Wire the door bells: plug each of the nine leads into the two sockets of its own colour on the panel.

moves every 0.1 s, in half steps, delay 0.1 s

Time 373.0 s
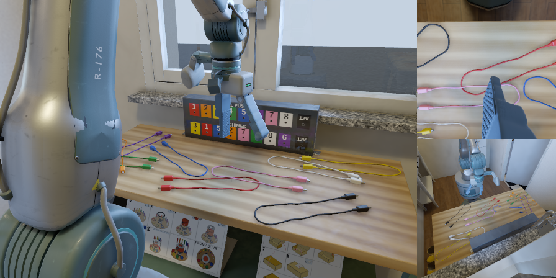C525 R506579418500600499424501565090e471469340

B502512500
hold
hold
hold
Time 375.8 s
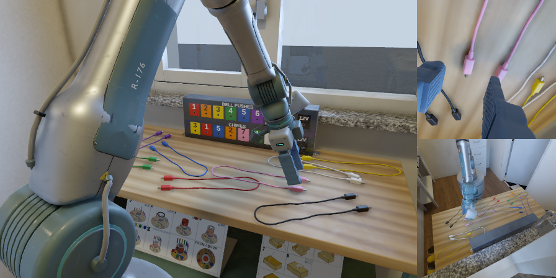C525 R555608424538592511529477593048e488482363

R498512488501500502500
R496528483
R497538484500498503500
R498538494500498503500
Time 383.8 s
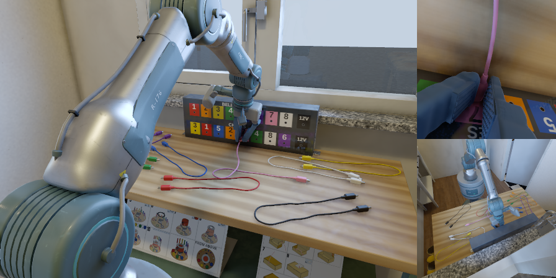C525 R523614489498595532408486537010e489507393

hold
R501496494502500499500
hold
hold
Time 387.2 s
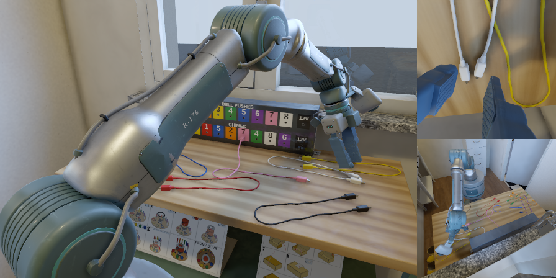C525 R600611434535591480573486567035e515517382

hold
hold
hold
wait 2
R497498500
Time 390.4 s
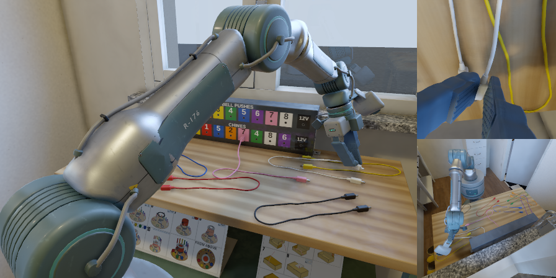C525 R600612434533593484573486567010e516517381

hold
hold
R476482502500496500500
R451470507500488500500
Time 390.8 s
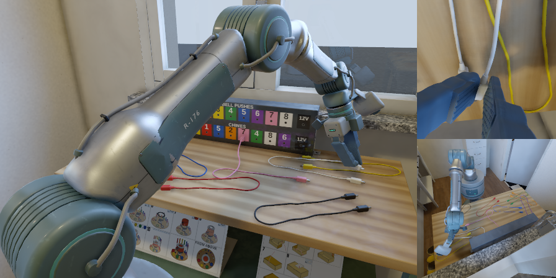C525 R600612434533593484573486567010e516517381

R429470514499468498500
R419484518499452498500
R418492523500442500500
R425492525500440500500
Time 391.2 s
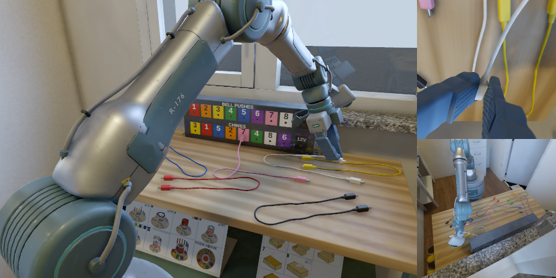C525 R585608438538592492552486584010e507504379

R434494526500440500500
R436494527500438500500
R439494527500438500500
R440492528500438500500
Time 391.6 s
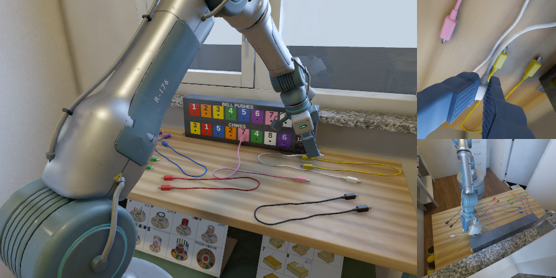C525 R571607444538592510509486599010e498495375

R439494530500440500500
R442494530500438500500
R442494530500438500500
R440492531500438500500
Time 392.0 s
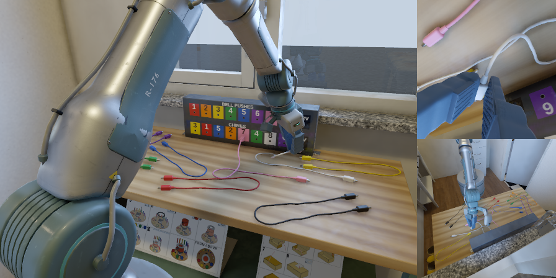C525 R559606450531592525465487593010e493490372

R437492537503438500500
R438494541503438500500
R441500548500438500500
R448510553500440500500
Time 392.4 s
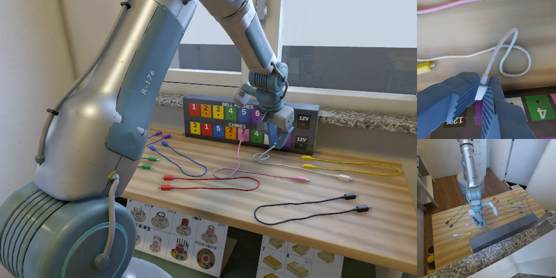C525 R546605459518591537428486568010e491488371

R471526553503448500500
R494536549503458500500
R509532542501474502500
R512520534500488500500
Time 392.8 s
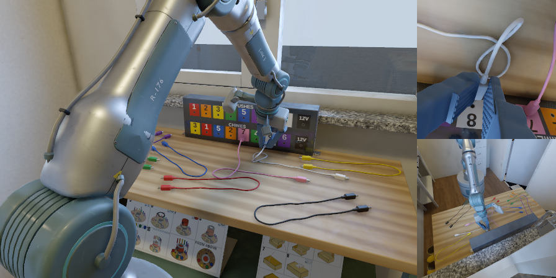C525 R541611470504591541409486539010e494495378

R510508518
hold
R499496498
hold
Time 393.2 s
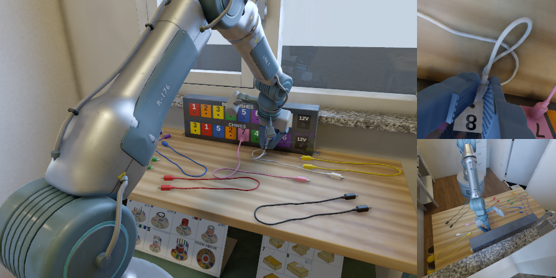C525 R543613473503591541408486537010e497500382

hold
hold
hold
hold
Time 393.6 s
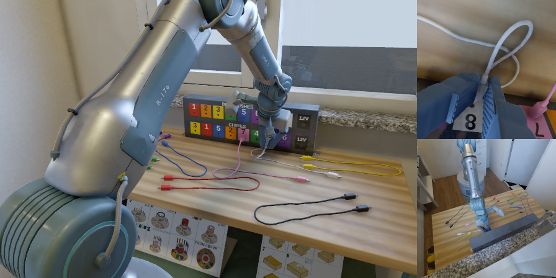C525 R543613473503591541408486537010e496499381

hold
R503498503
R506500508503498500500
R506500511
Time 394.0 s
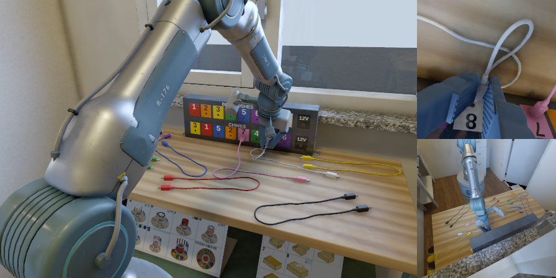C525 R543613474503591541408486537010e497500382

R506498511
R505496509
R504496507
R503496510
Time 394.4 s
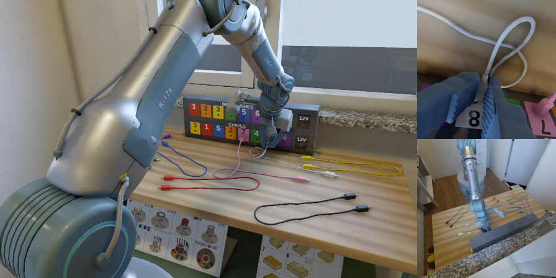C525 R545614477502591542408486536010e498502383

R505496512
R507496515
R508496516
R508498516
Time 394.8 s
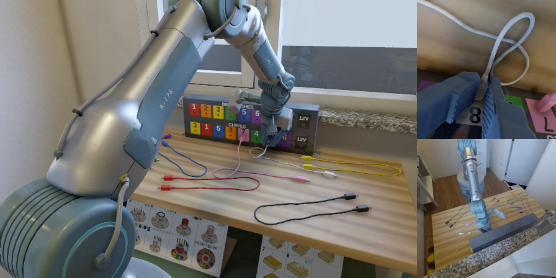C525 R545614478502591541408486536010e498503384

R507498515
hold
hold
R504498505
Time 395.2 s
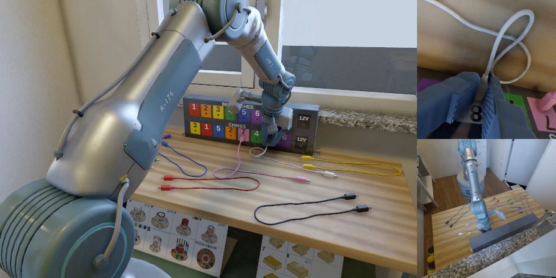C525 R545614479501591540408486536010e499505385

R499498496
hold
hold
R499498496500502500511
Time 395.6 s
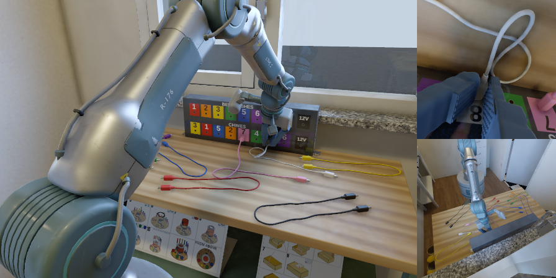C525 R545614479502591542408486536010e498504384

hold
hold
hold
R499494496
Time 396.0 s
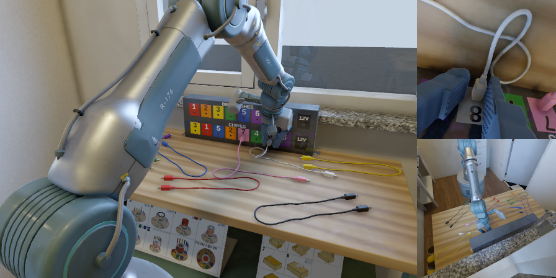C525 R545614479503591542408486536021e498503384

R497480484
R496464473500506500500
R504464455497522503500
R514478442494540505513
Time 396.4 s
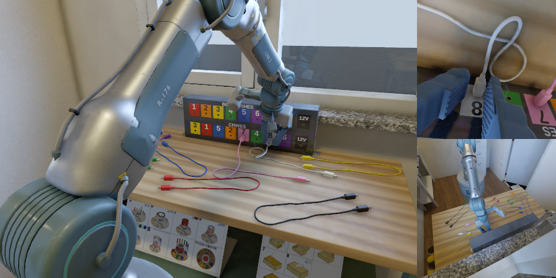C525 R545609475504591542409486540021e497500382

R523490437494554508500
R524492441492562509500
R523494443493564511500
R520494445496562511500
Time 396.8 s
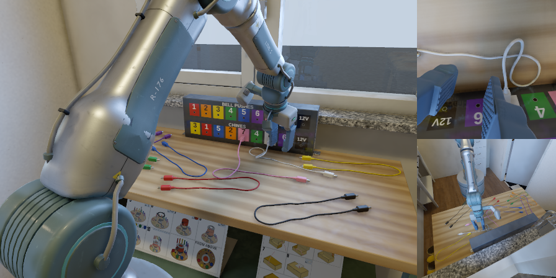C525 R549607462513593534433483573034e495494376

R519494448498562510500
R518494449498562510500
R518496449499564511500
R519496448502564512500
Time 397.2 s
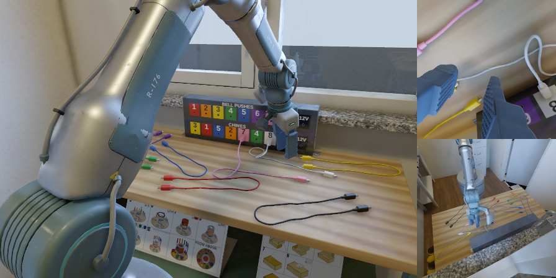C525 R553607452519595525474481595034e494491373

R521498447503562510500
R521500444503560510500
R520506442502556509500
R519512448502548506500
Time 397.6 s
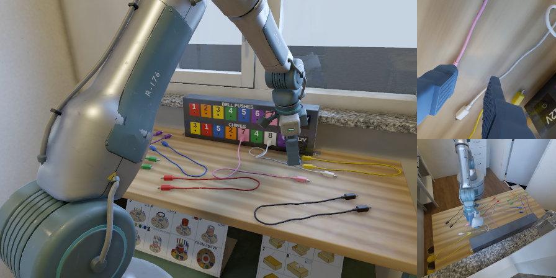C525 R557607442521596519514478597034e495489369

R512524461503532503500
R508534475501516502500
R503524487
R500508497500502500500
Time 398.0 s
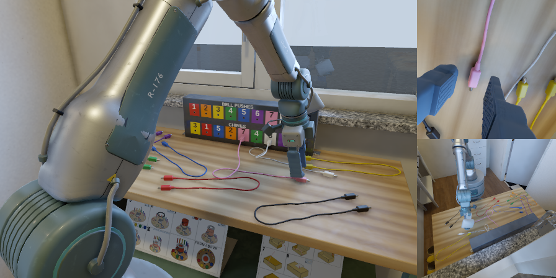C525 R561613433522596515539478589034e497489368

hold
hold
R499514498501498502483
R499530498503496503500
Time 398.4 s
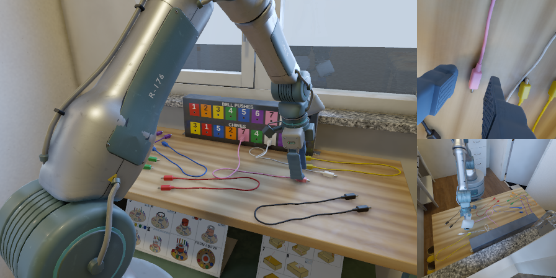C525 R561613433522596515539477589034e497489368

R500532500
R500520500
R499514498
R499512498500500500500
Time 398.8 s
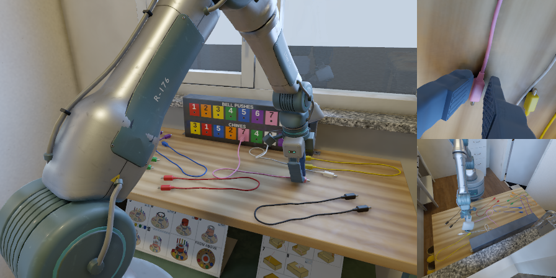C525 R561619433520597516538477590017e500492370

R499506498
hold
hold
R499500498500500500483
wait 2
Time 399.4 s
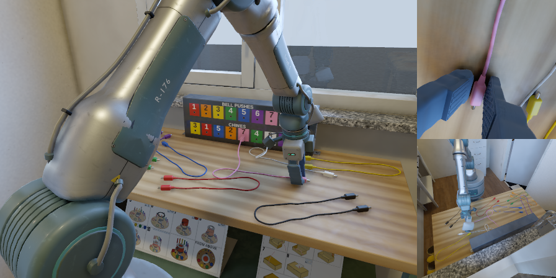C525 R561621433520597516538477590017e501493370

hold
hold
hold
R499492498
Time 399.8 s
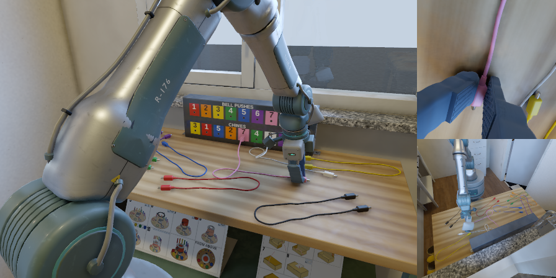C525 R561621433520597516538477589011e501493370

R499482498
R499466498
R499456498
R499462498
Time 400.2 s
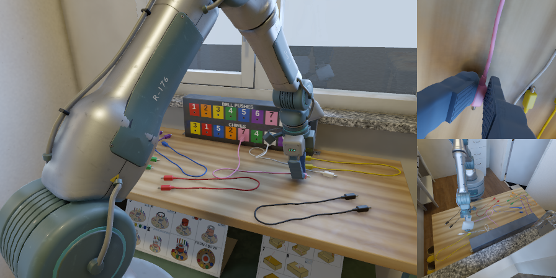C525 R561618433520597516538477590011e499491369

R499480498
hold
R499498498
hold
R494486508500496500500
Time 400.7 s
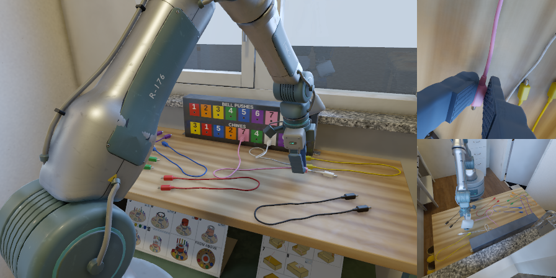C525 R561613433520597516538477590011e498490368

R485464523500492500500
R475452536498478501500
R470452545497458500500
R469460547497444500500
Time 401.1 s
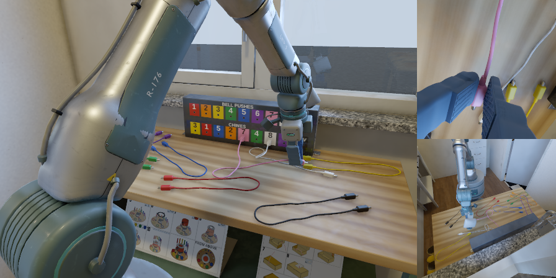C525 R558607437519597517531478592011e496488368

R469464547498440501500
R470468543498440501500
R473470540497438500500
R474472537499438498500
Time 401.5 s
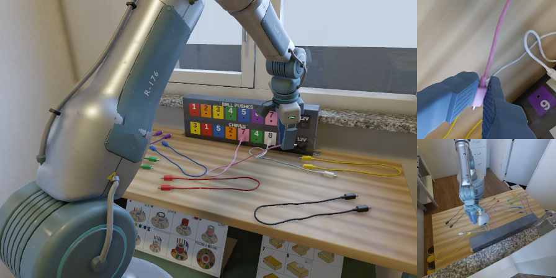C525 R552600447511597520490481598011e494488369

R474472537499438498500
R475472536499438498500
R474472537497438497500
R473474540497438497500
